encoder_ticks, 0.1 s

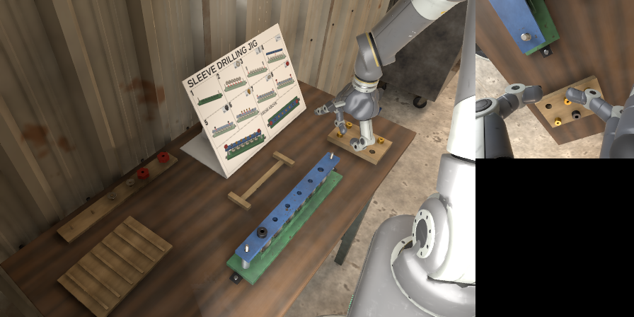R joints 70 32 10 113 -20 42 -24, 299 -433 96, 0 1 -100, 75 -66 -1, 33, tips 0 -29 157, 30 123 159, 0 26 160, -30 124 157. Torso joints 815. Base. Camera 217 410 816, 32 -62 -72, -88 -47 2
2840,2412,2162,3332,1826,2531,1779,33,0,-29,157,30,123,159,0,26,160,-30,124,157,815,0,0,2048

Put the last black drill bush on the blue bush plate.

2869,2467,2151,3248,1817,2558,1794,33,0,-30,158,30,125,157,0,27,160,-30,124,158,814,0,0,2048
